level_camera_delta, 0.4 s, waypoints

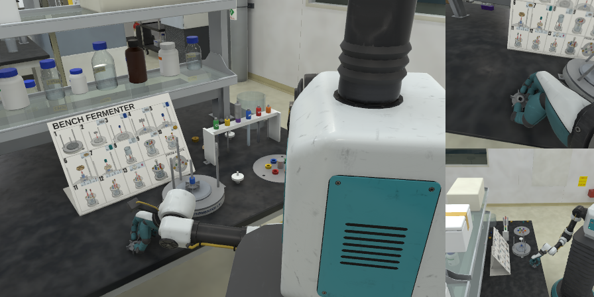R -265 700 784, -45 87 -19, -40 0 92, 14, tips 18 26 106, 17 67 108, 7 44 74, -10 40 66, -21 39 60. Base. Camera 710, -2 46 89, 100 4 0

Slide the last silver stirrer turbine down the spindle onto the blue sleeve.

R500500500500500500491t500505500i501492499m500500500r500500500l500500500 B500500500
